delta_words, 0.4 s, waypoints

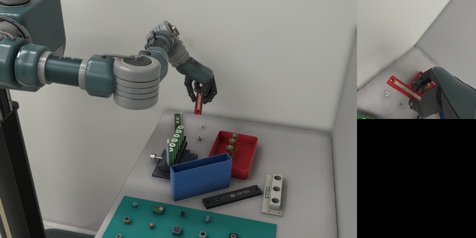R 66 632 1112, 2 100 0, 99 -2 -11, 16, tips 15 30 124, 24 61 125, 6 62 125, -10 41 58, -21 39 53. Base. Camera 1568, 0 54 84, 100 0 0

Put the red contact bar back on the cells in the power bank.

R left 32 up 45 near 66 tipnear 2 cw 4 tipleft 1 close 15t502515496i499492498m499493497r499502498l500501499 B500500500
